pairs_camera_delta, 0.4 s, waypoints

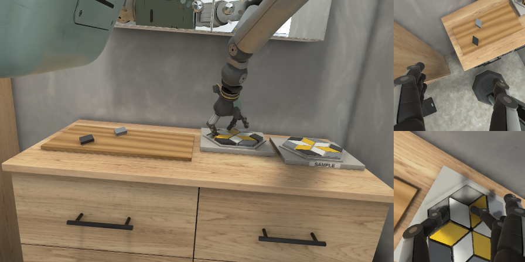R 91 -8 968, -8 70 71, 87 -30 38, 44, tips 0 -33 144, 23 88 140, 0 29 147, -23 88 140. L -482 -235 581, 6 75 66, 85 31 -42, 126, tips 0 76 145, 23 -74 147, 0 -74 147, -23 -74 147. Base. Camera 315, 7 -95 -29

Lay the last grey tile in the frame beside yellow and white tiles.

R: position x=-25 y=-24 z=-11 rotation rx=-0.3 ry=-0.3 rz=+0.9 grip=+9 thumb thumb_x=+0 thumb_y=-3 thumb_z=+1 index index_x=+0 index_y=+10 index_z=-7 middle middle_x=+0 middle_y=+5 middle_z=+0 ring ring_x=+0 ring_y=+10 ring_z=-7 | L: position x=+0 y=+0 z=+0 | base forward=+0 left=+0 turn_left=+0.0
